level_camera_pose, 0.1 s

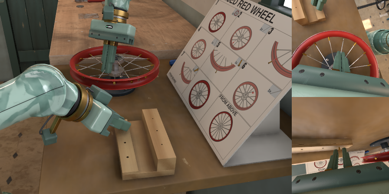R -41 367 519, 58 65 49, -64 0 77, 14. L -94 325 708, -14 91 -39, -94 0 34, 0. Base. Camera 406, 2 50 87, 100 -3 0
R490592380558565549436500577014 L477581427486591461406500534000 B500500500

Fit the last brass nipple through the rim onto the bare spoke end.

R490592380558565549436500577000 L477581427485591461406499534000
